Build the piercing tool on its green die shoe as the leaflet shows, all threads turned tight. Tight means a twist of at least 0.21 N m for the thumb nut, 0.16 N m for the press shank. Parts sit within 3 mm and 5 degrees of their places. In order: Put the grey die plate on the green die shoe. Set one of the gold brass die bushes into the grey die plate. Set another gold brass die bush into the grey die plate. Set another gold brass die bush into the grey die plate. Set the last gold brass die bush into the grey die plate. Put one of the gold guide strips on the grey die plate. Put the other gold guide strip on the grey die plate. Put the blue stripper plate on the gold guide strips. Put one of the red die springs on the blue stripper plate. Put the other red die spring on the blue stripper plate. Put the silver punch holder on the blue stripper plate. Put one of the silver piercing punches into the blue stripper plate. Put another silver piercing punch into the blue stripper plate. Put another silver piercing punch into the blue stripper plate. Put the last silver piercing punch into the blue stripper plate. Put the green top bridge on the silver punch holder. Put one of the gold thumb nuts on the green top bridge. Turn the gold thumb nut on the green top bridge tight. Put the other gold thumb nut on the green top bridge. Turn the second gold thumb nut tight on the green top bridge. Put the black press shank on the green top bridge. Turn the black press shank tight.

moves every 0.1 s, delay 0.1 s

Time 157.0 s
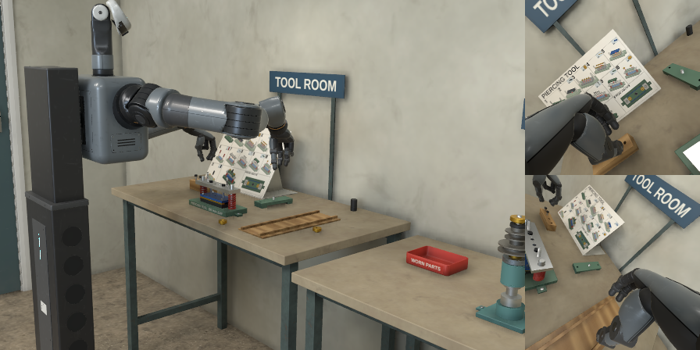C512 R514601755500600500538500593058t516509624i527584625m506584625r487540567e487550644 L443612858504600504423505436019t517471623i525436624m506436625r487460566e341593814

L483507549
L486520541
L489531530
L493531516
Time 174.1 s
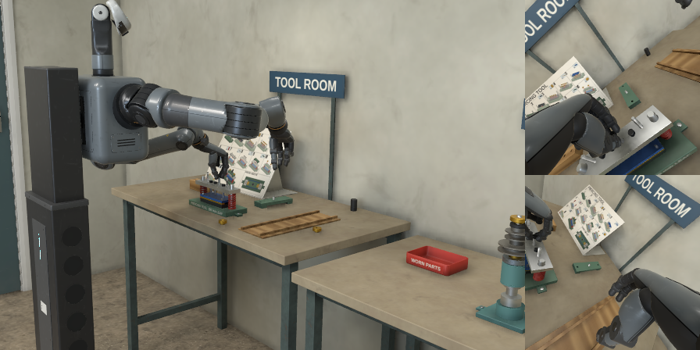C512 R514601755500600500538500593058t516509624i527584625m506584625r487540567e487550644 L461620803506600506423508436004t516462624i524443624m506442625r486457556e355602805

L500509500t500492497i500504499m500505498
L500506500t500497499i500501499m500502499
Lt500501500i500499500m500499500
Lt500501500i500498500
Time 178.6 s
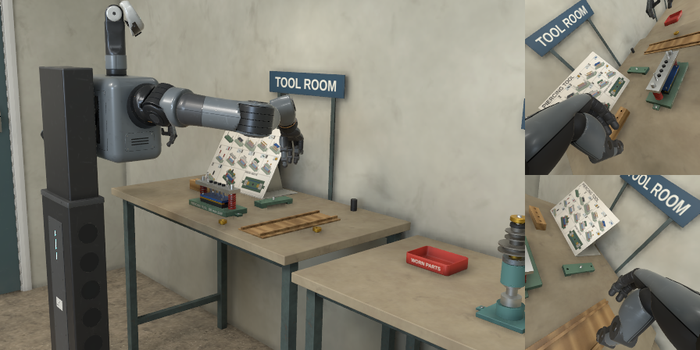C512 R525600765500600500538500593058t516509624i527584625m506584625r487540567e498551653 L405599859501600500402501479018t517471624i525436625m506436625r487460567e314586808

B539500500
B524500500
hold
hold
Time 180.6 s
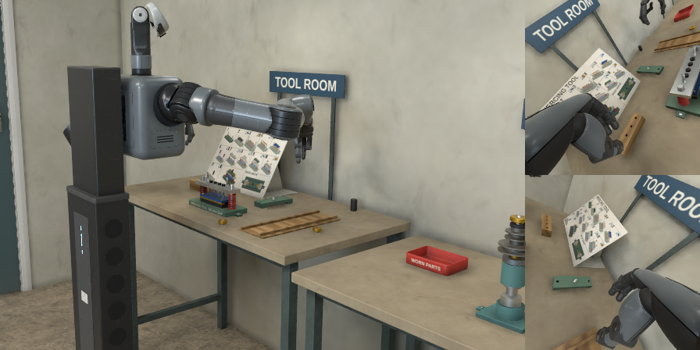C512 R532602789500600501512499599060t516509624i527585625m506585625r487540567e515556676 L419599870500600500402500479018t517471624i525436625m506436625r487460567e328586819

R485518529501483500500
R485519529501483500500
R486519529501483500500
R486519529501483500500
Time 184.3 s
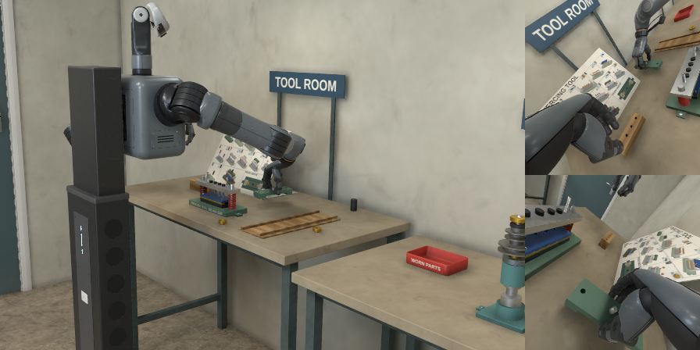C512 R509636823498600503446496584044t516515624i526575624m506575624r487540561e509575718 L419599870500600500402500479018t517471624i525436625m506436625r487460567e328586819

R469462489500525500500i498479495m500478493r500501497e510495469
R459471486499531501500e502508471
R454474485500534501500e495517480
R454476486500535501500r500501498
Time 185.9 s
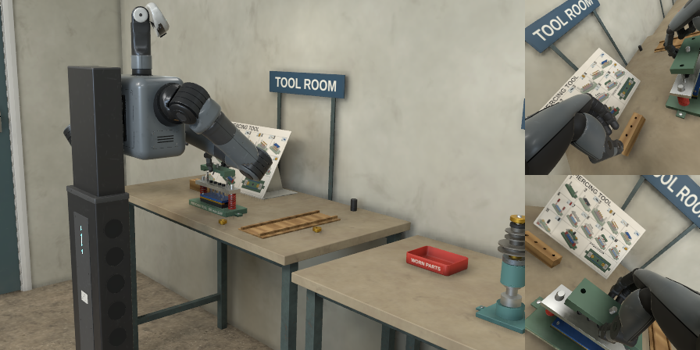C512 R458613806501600502577498564044t516515624i526574625m506575625r487542556e494593722 L419599870500600500402500479018t517471624i525436625m506436625r487460567e328586819

hold
hold
hold
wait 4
R499500500499501500500
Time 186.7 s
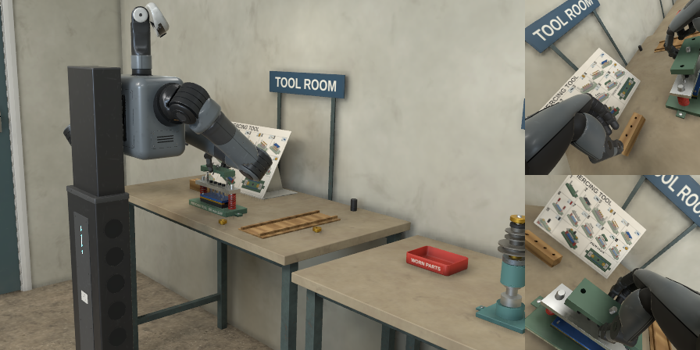C512 R458614806501600502577498564044t516515624i526574625m506575625r487542556e494593722 L419599870500600500402500479018t517471624i525436625m506436625r487460567e328586819

R499503500498502500500
R499504500
R499504500t506542487m500478492r500501500
hold
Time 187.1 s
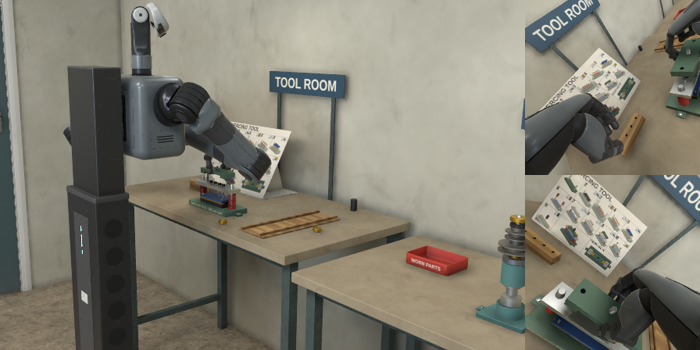C512 R458616806501600500578499563044t516515624i526574625m506575625r487542556e493594722 L419599870500600500402500479018t517471624i525436625m506436625r487460567e328586819

hold
R500497499
hold
R500499499
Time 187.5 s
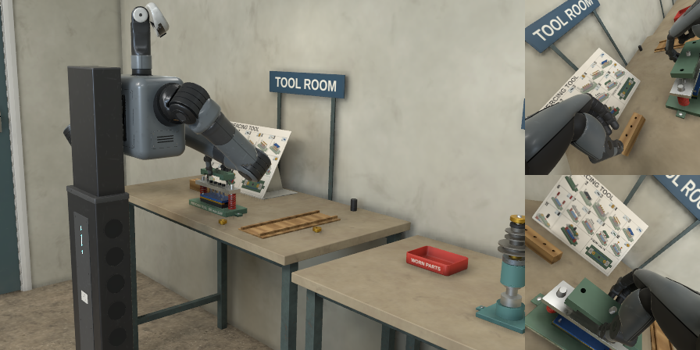C512 R458617806501600500578499563044t517515624i526574625m506574625r486543556e493594722 L419599870500600500402500479018t517471624i525436625m506436625r487460567e328586819

R500506499
R500514499e501501495
R500515500e501501495
R500513500t504532492i499484496m500483494e500502496
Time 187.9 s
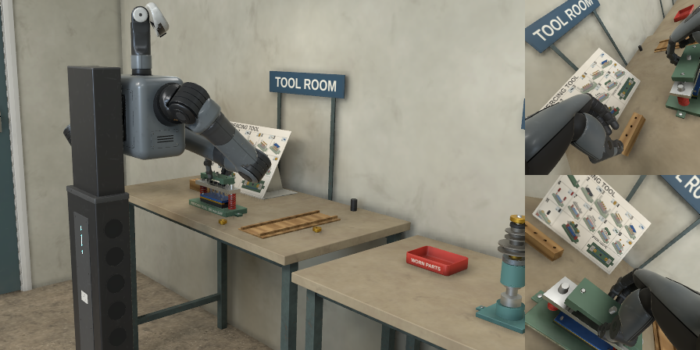C512 R458622806501600500578499563044t517515624i526574625m506574625r486543556e493595720 L419599870500600500402500479018t517471624i525436625m506436625r487460567e328586819

R500507499t501511499i500495499m500494499e500501498
R500502499t500499500i500501500m500501500
Rt500499500i500502500
Rt500499500i500502500m500502500
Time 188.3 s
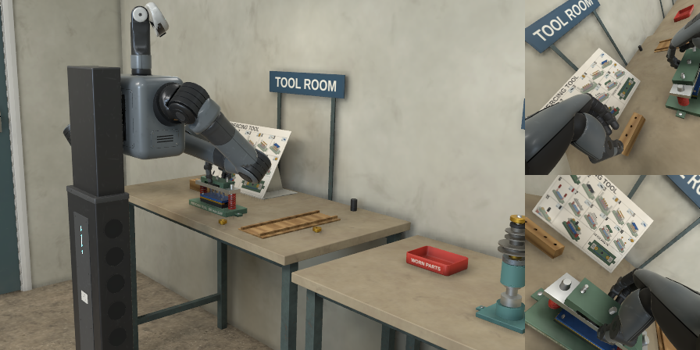C512 R458624806501600501578499563047t517512624i526576625m506576625r486543556e493595719 L418599870500600500402500479018t517471624i525436625m506436625r487460567e328586819

Rt500499500i500502500m500502500
Rt500496499i500505500m500506500r500499502
Rt500494499i501508500m500508499r500499505
Rt500497500i501506500r500497507
Rt501500500m500503500r500498507
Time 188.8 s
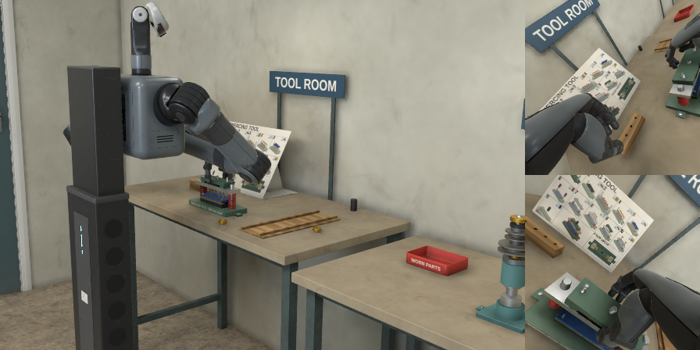C512 R458624806501600500578499563059t517507623i527583625m506583625r487542560e493595719 L418599870500600500402500479018t517471624i525436625m506436625r487460567e328586819

R500492500t500502500r500499505
R500480499t500502500r500500503
R505470494t500506500i500495500m500495500r500500502
R514464488t500506500
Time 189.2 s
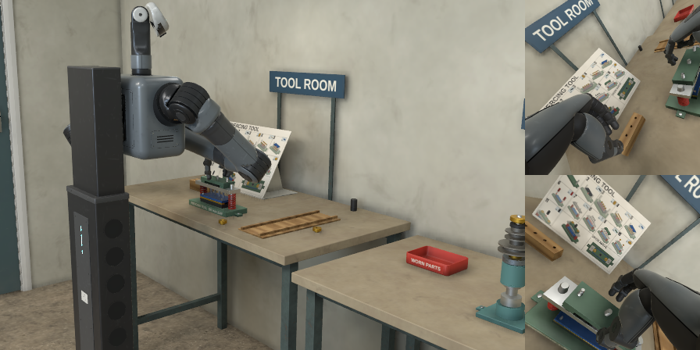C512 R458619806501600500578499563059t517509623i527584625m506584625r487540566e493595720 L418599870500600500402500479018t517471624i525436625m506436625r487460567e328586819

R524471479m500495500e516492482
R533487471t500504500i500495500m500494500e520493465
R539501467t500504500i500495500e518495452
R539509467t500504500e514495446
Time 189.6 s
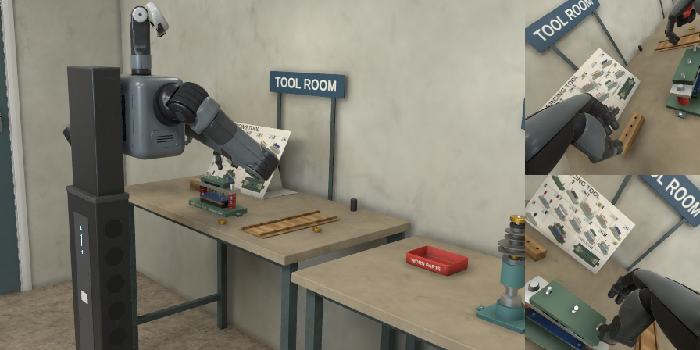C512 R470610796501600501578499563046t517515623i526578625m506577625r487540567e499592712 L418599870500600500402500479018t517471624i525436625m506436625r487460567e327586819

R538512467t500499500i500499500e510492443
R538512467t500508499i500495499m500495498r500500499e507488443
R538511468t500502500i500499500m500499500r500501500e503484444
R538511467t500507499i500496499m500497499r500500499e500480445
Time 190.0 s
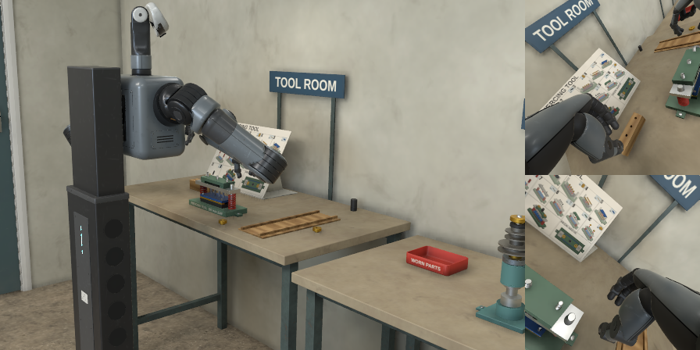C512 R487615782501600500578499563037t517519623i526573624m506573624r487540566e504588687 L418599870500600500402500479018t517471624i525436625m506436625r487460567e328586819

R538512467t500498501i500502501m500502501r500500501e497476447
R538512467500500500500i500502500
R538511468
R538511468500500500500t500499500m500501500
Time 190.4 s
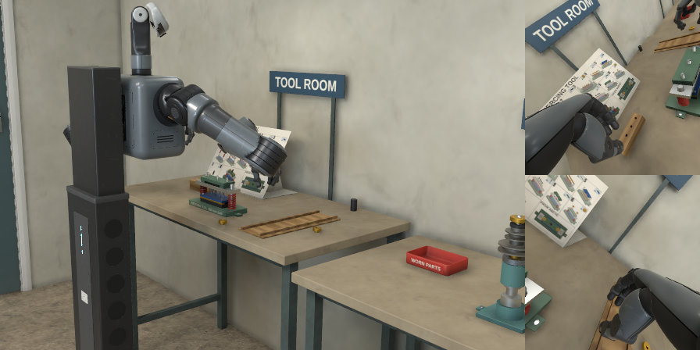C512 R504620767500600500578499563039t517519624i526574625m506574625r487540567e503578664 L418599870500600500402500479018t517471624i525436625m506436625r487460567e328586819

R538511467
R538511467
R538511468500500500500e492463477
R539512468e493465483
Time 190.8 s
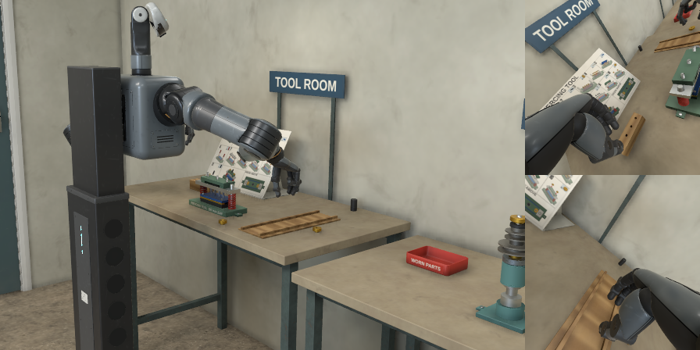C512 R521625753500600500578500563040t517519624i526575624m506575625r487540567e498563648 L418599870500600500402500479018t517471624i525436625m506436625r487460567e328586819

R539511468e493469487
R538511468e494474491
R536514469
R533519472
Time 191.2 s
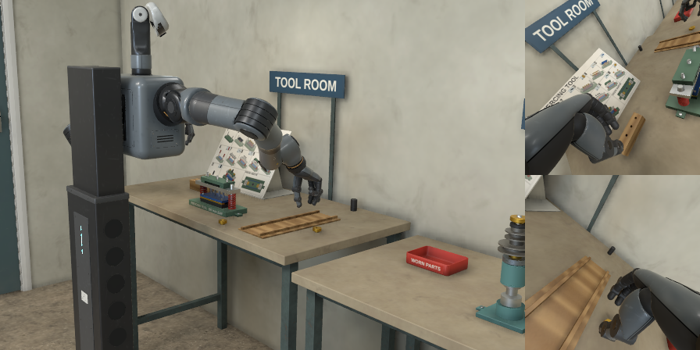C512 R538630739500600500578500563040t517519624i526575624m506575625r487540567e496549642 L418599870500600500402500479018t517471624i525436625m506436625r487460567e328586819

R523521480
R511520491
R503515497
R501507500
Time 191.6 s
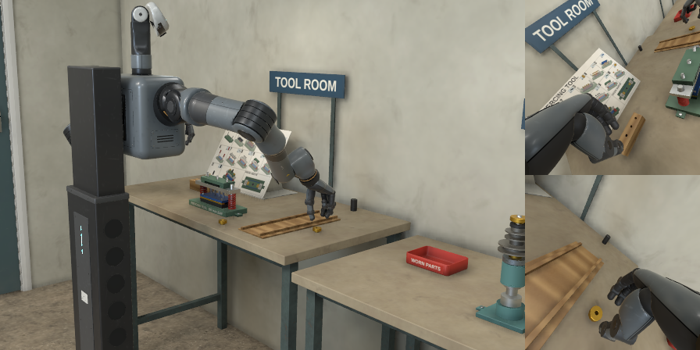C512 R546639732500600500578500563040t517519624i526575624m506575625r487540567e494550641 L419599870500600500402500479018t517471624i525436625m506436625r487460567e328586819

R500502500
hold
hold
R499502501
R498509505
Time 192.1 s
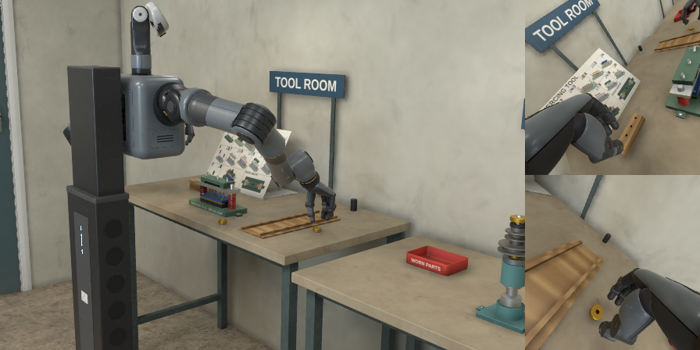C512 R546640732500600500578500563040t517519624i526575624m506575625r487540567e494552641 L418599870500600500402500479018t517471624i525436625m506436625r487460567e328586819

R497516509499499500500t500503500i500498500m500497500
R498518507t500506500i500496500m500495500
R499517504i500496500m500495500
R499512501t500505500i500496500m500495500
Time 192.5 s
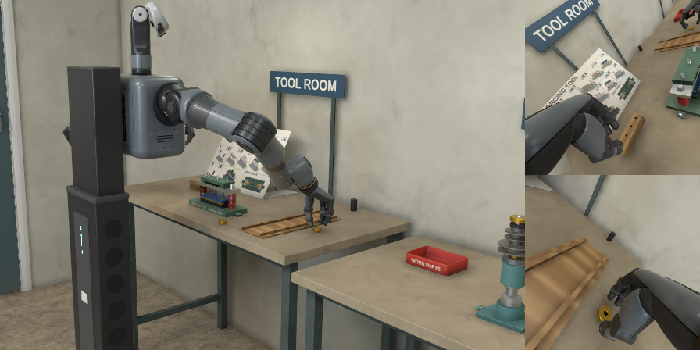C512 R545646734500600499577500564035t517521624i526573624m506572625r487540567e495560643 L418599870500600500402500479018t517471624i525436625m506436625r487460567e327586819

R500505500t500504500i500496500m500495500
R500502500t500504500i500496500m500495500
Rt500504500i500496500m500495500
R500501500t500499500i500496500m500500499
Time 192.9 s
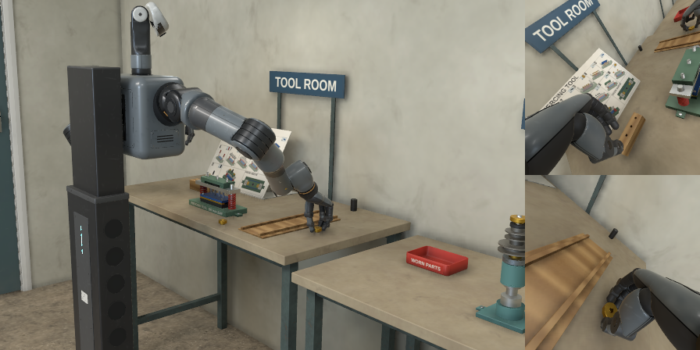C512 R545649735500600500577500564025t517526624i525568624m506567625r487540567e494563644 L418599870500600500402500479018t517471624i525436625m506436625r487460567e327586819

Ri500496500m500500499
Rt500506499i500499500m500497499r500500499
Rt501517496i500496499m500492498r500500497
Rt502522494i500494498m500490497
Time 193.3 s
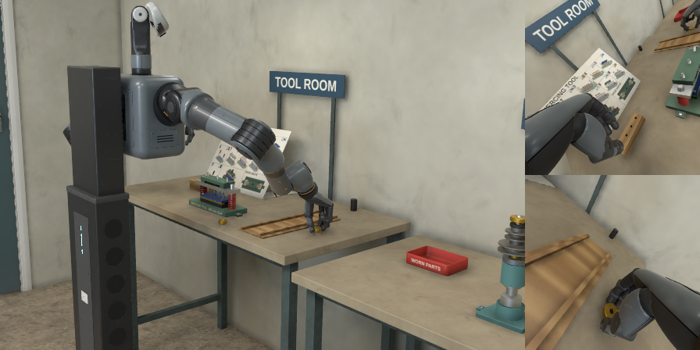C512 R545650735500600499577500564024t517525624i525565625m506566624r487540567e494563644 L418599870500600500402500479018t517471624i525436625m506436625r487460567e327586819

Ri499493497r500500497
Ri499492497m500489496r500500497
Rr500500497
R500499500i499492498r500500497
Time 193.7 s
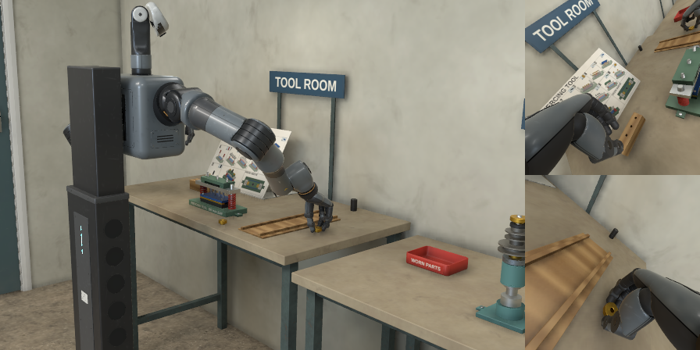C512 R545650735500600500577500564021t517529623i525565624m506566625r487540563e494563644 L418599870500600500402500479018t517471624i525436625m506436625r487460567e327586819

R500497500
R500494500r500500497
R500484500
R499473501500499500500
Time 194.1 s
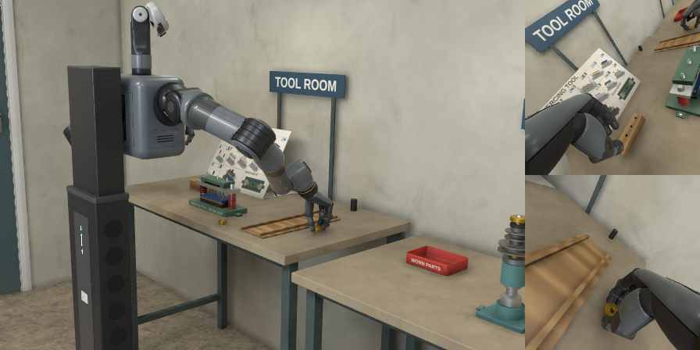C512 R545649735500600500577500564021t517528624i525565624m506566625r487540560e494562643 L419599870500600500402500479018t517471624i525436625m506436625r487460567e327586819

R495462504500494500500r500501498
R490457508500487500500t502519494m500488496
R481463514500475500500t502522493i499491498m500487495r500501499
R474474519499465501500t502524491i499489497m500486494r500501499
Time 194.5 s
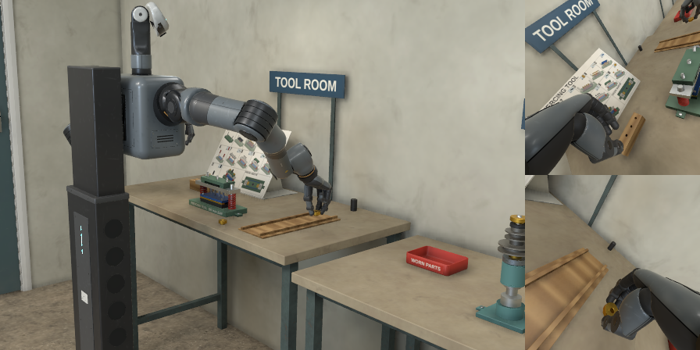C512 R543633736500600500570500571020t517528624i525565624m506565625r487541557e496548642 L418599870500600500402500479018t517471624i525436625m506436625r487460567e328586819

R472483521499462501500t502525491m500485494r500502499
R473489522500462500500
R473491522500461500500
R470491523500460501500
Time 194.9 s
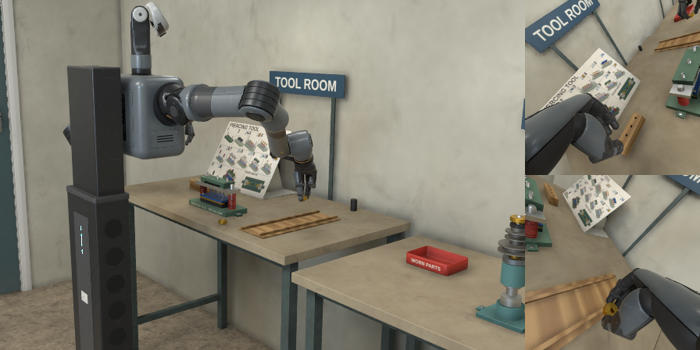C512 R532625745500600499524500597020t517529623i525565624m506565625r486543556e498538646 L418599870500600500402500479018t517471624i525436625m506436625r487460567e327586819

R468490525500458501500e517516519 Le500500501
R467489526499455501500
R467489527499454501500
R467489527500454501500
